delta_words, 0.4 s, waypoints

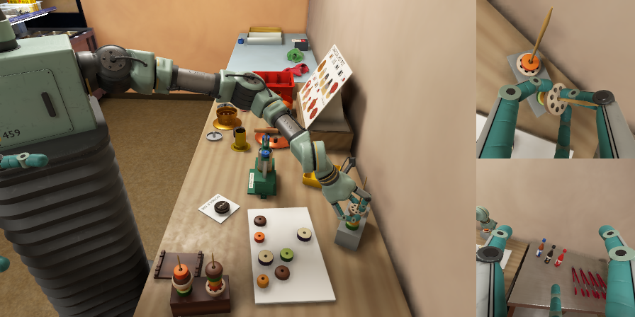R -307 258 275, 98 7 -18, -19 14 -97, 142, tips 0 -82 147, 71 41 147, -71 41 147. L 334 637 640, 62 78 -4, 73 -60 -34, 30, tips 0 17 141, 26 1 141, -26 5 140. Base. Camera 764, -1 57 82, 100 2 0

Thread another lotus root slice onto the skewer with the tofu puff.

R right 3 down 1 tipaway 0 L left 2 down 30 away 2 tipaway 1 tipleft 1 close 16t500495499i479496494m521492496 B500500500
